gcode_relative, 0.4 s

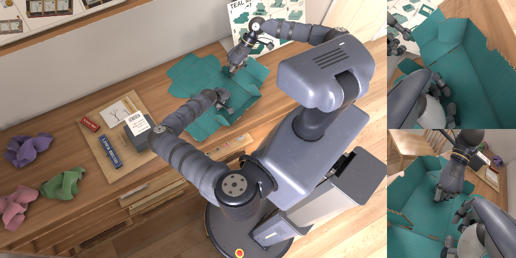R 466 -300 87, -8 1 -100, 14 99 0, 12, tips 17 27 106, 17 66 108, 6 43 77, -10 40 66, -21 39 60. L 425 -162 -4, 0 -2 -100, -13 99 -2, 4, tips 17 -34 104, 18 -62 105, 7 -43 72, -10 -41 63, -22 -40 57. Base. Camera 20 421 1171, 32 -31 -90, -71 -70 -1

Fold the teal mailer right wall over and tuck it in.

T1 G91 G1 X50.5 Y-2.0 Z-6.9 A-0.6 B-10.0 C0.1 S12.3
T1 M100 (middle) 0.0 0.0 -1.2
T2 G91 G1 X0.0 Y0.0 Z0.0 A0.0 B0.0 C0.0 S7.8
